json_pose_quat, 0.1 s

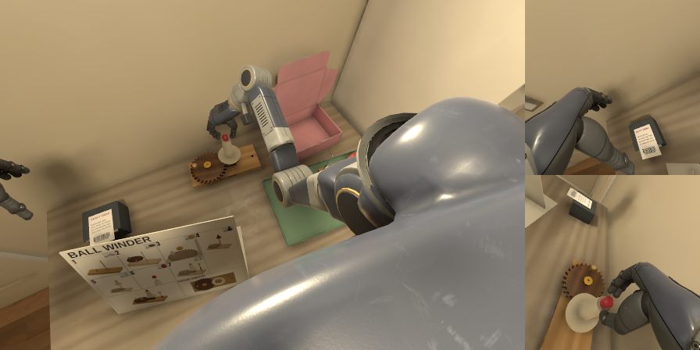R 553 -181 208, 1 0 -100, 50 87 0, 31, tips 17 24 124, 20 70 125, 5 69 125, -10 42 59, -22 40 54. L 508 289 390, 0 0 -100, -100 0 0, 96, tips 15 12 123, 21 -106 124, 4 -106 125, -13 -107 122, -28 -104 102. Base. Head -33 62. Camera 88 -34 795, 39 -26 -88, -55 -84 0
{"right": {"position": [0.553, -0.181, 0.208], "rotation": [0.003, 0.256, 0.967, 0.001], "gripper": 0.031, "thumb": [0.017, 0.024, 0.124], "index": [0.020, 0.070, 0.125], "middle": [0.005, 0.069, 0.125], "ring": [-0.010, 0.042, 0.059], "little": [-0.022, 0.040, 0.054]}, "left": {"position": [0.508, 0.289, 0.390], "rotation": [0.001, 0.707, -0.707, 0.000], "gripper": 0.096, "thumb": [0.015, 0.012, 0.123], "index": [0.021, -0.106, 0.124], "middle": [0.004, -0.106, 0.125], "ring": [-0.013, -0.107, 0.122], "little": [-0.028, -0.104, 0.102]}, "base": [0.000, 0.000, 0.000], "head": [-0.577, 1.081]}

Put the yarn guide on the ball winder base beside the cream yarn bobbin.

{"right": {"thumb": [0.016, 0.024, 0.124], "index": [0.023, 0.069, 0.125], "middle": [0.005, 0.071, 0.125], "ring": [-0.010, 0.041, 0.063], "little": [-0.021, 0.039, 0.057]}}
